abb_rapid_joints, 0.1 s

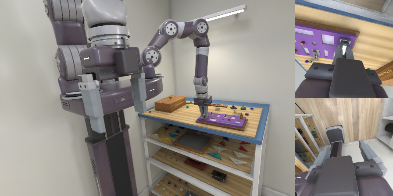R joints 12 -1 21 122 0 38 -12, 332 -246 315, 0 0 -100, 0 -100 0, 94. L joints 50 42 36 106 27 -16 -168, 241 453 59, 1 21 -98, -100 0 -1, 13. Torso joints 871. Base. Camera 548 -407 405, -65 72 -23, 76 64 -11
T_ROB_R: MoveAbsJ [12.1,-1.3,21.2,122.1,0.0,38.1,-12.1], vmax, fine, tool0;
T_ROB_R: g_MoveTo 94.0;
T_ROB_L: MoveAbsJ [50.5,41.8,36.5,106.4,27.5,-16.2,-167.8], vmax, fine, tool0;
T_ROB_L: g_MoveTo 13.2;
Set_torso [870.8];
Set_base [0.0,0.0,0.0];

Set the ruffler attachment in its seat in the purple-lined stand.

T_ROB_L: MoveAbsJ [50.5,42.3,36.7,105.9,27.1,-16.4,-167.4], vmax, fine, tool0;
T_ROB_L: g_MoveTo 8.0;
Set_base [-0.2,-0.2,0.0];
